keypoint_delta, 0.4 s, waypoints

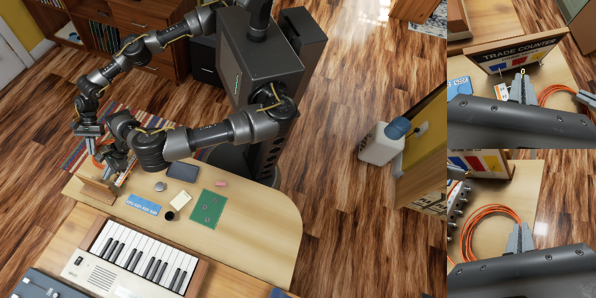R -538 1033 567, 0 73 -69, -100 0 1, 4. L -435 992 436, -51 76 -40, -62 0 78, 4. Base. Camera 1054, 3 87 50, 100 -3 0

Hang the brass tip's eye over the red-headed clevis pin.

R500500500495500500504500500 L500500501488501512511501485 B500500500
